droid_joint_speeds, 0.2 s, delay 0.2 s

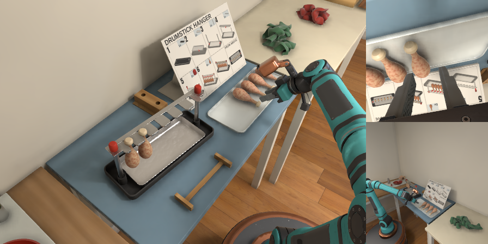R joints 52 -21 125 43 60 -77, 437 -268 96, 67 10 -74, -15 99 1, 35. Camera 55 539 838, 49 -47 -73, -69 -72 0

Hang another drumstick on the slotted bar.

[0.00, 0.01, 0.00, -0.01, -0.01, -0.02, 0.68]
